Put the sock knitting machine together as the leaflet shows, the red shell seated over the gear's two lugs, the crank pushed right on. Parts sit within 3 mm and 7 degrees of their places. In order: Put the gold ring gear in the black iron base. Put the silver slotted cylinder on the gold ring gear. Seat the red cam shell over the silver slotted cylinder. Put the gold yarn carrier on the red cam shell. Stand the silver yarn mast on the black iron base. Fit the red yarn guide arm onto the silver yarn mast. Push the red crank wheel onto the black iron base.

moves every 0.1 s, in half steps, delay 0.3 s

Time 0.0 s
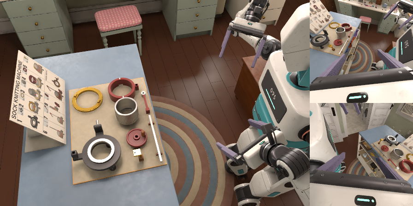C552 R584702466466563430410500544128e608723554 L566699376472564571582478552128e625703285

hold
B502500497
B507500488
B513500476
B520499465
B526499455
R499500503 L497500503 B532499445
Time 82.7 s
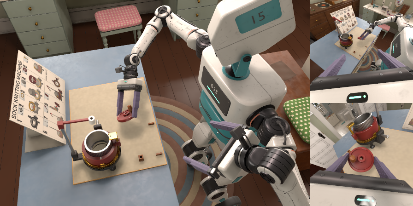C552 R461759437489551415431558543098e510706555 L532679358452564560563478575128e603698302

R456502510481520476500
R455504511481520476500
R455504511481520476500
R455502511479520476500
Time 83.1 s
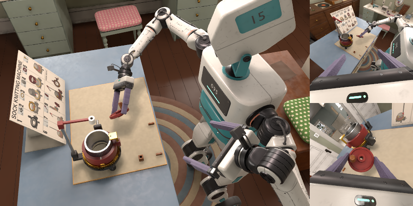C552 R450759440484538409453578541098e510709554 L532679358452564560563478575128e603698302

R453502512479520476500
R453504512481520476500
R453504512481520476500
R455502511481520476500
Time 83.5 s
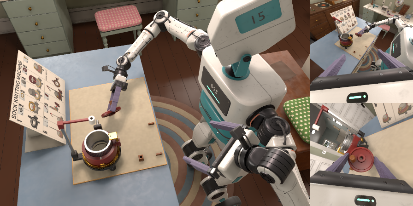C552 R441760443477529407471589535098e508713552 L532679358452564560563478575128e603698302

R457502507482520477500
R462502499480518478500e487516486
R473502488479518476500
R483500475482518477500
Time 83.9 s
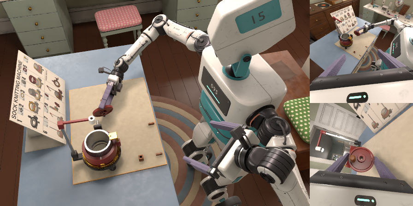C552 R431761445468520407493597523098e506717550 L532679358452564560563478575128e603698302

R494498472486516482500
R502496473490510487500
R503498486495506493500
R502498495497502499500
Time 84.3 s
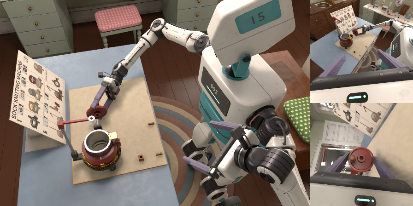C552 R426762441457512411514599507098e505722547 L532679358452564560563478575128e603698302

hold
hold
hold
R504496494497500499500
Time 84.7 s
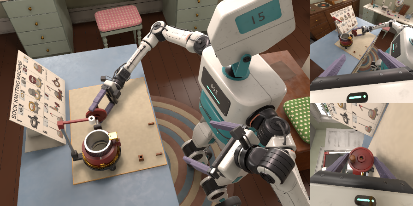C552 R426762439455512411517598504098e505723547 L532679358452564560563478575128e603698302

R505494487
R505494487
R504498489498498501500
R502500490
R503500486
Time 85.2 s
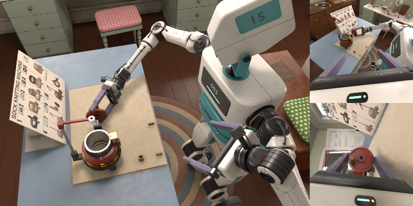C552 R427761437455511411517598503098e505724547 L532679358452564560563478575128e603698302

R504498479
R506498473
R507498471
R508498473
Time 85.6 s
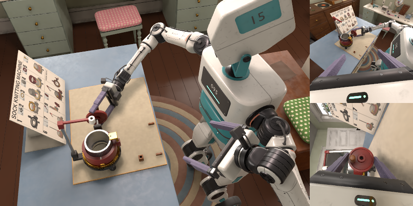C552 R427761434456510411517598503098e504726545 L532679358452564560563478575128e603698302

R507498480
R504498485
hold
hold
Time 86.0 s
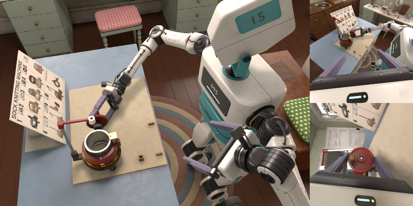C552 R429761428456510411517598503098e503728543 L532679358452564560563478575128e603698302

R503498497
hold
R503498497500500500518
hold
hold
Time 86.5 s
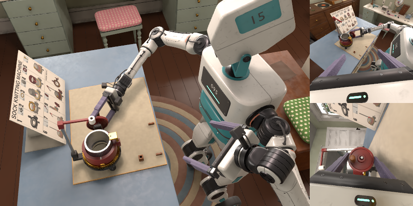C552 R429761427455510411517598503098e503729543 L532679358452564560563478575128e603698302

hold
hold
hold
R498502505
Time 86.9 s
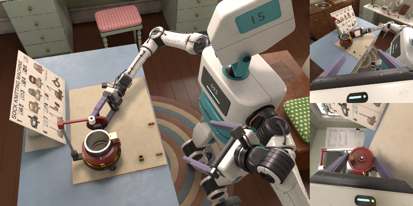C552 R429761427456510411517599503117e503729543 L532679358452564560563478575128e603698302

R494502522
R490500543
R495488559
R504474564
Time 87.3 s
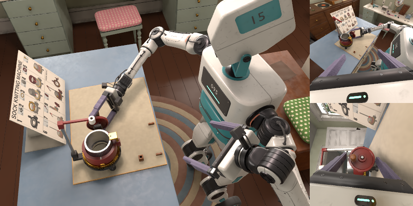C552 R429761429456510411517598503116e503728543 L532679358452564560563478575128e603698302

R517452560
R529440553
R528446540
R521460528
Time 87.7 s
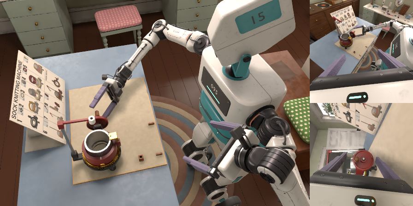C552 R429755442455510411517598503116e509719551 L532679358452564560563478575128e603698302

R511480515
hold
R500500500
hold
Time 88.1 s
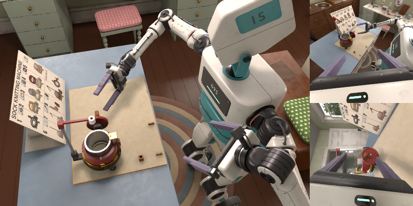C552 R434746449455511411517598503116e515712557 L532679358452564560563478575128e603698302

hold
hold
hold
hold
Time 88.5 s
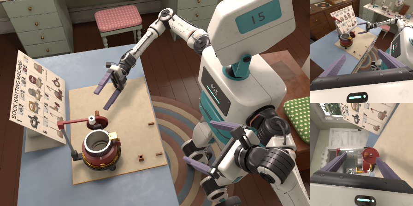C552 R434746449455510411517598503116e515712557 L532679358452564560563478575128e603698302

hold
hold
hold
hold
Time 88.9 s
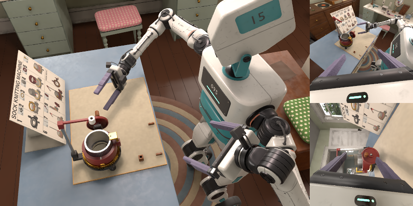C552 R434746449455510411517598503116e515712557 L532679358452564560563478575128e603698302

done
